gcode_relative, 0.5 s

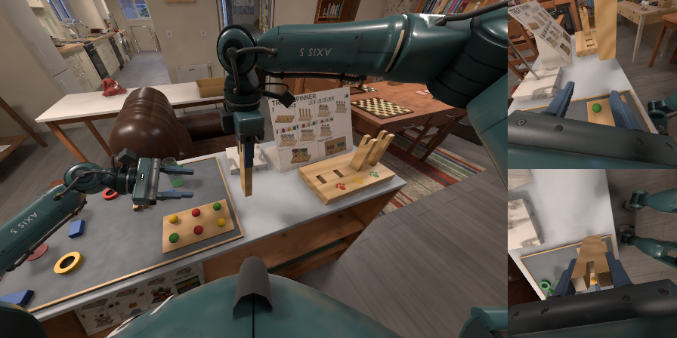R 432 21 1100, 1 1 -100, -95 -33 -1, 44. L 432 180 1004, 27 -89 -36, -92 -14 -35, 58. Base. Camera 113 1 1348, 74 0 -67, 0 -100 0

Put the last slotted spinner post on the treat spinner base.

T1 G91 G1 X60.0 Y-126.8 Z-11.9 A-0.3 B0.4 C0.9 S33.8
T2 G91 G1 X45.6 Y121.5 Z-37.4 A39.9 B-5.2 C-24.0 S58.2
